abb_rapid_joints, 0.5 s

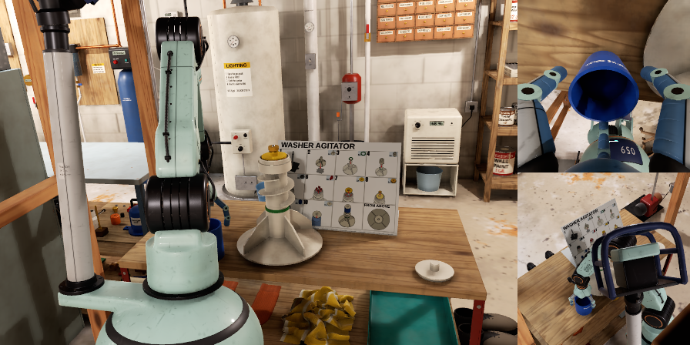R joints -18 21 126 -8 24 136, 338 119 817, 0 0 -100, -36 -93 1, 117, tips 0 -67 147, 58 33 147, -58 34 147. Torso joints 223. Base. Camera -772 -386 1409, 90 26 -33, 26 -96 -7
MoveAbsJ [-18.1,20.9,126.3,-8.0,23.9,136.5], vmax, fine, tool0;
g_MoveTo 117.2;
Set_thumb [0.0,-66.5,146.9];
Set_index [57.5,33.3,146.7];
Set_middle [-57.7,33.6,146.9];
Set_torso [223.3];
Set_base [0.0,0.0,0.0];

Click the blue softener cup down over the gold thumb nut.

MoveAbsJ [-18.1,20.9,126.4,-8.0,23.8,136.5], vmax, fine, tool0;
g_MoveTo 91.4;
Set_thumb [0.0,-53.5,146.9];
Set_index [45.1,25.9,146.7];
Set_middle [-45.9,26.4,146.9];
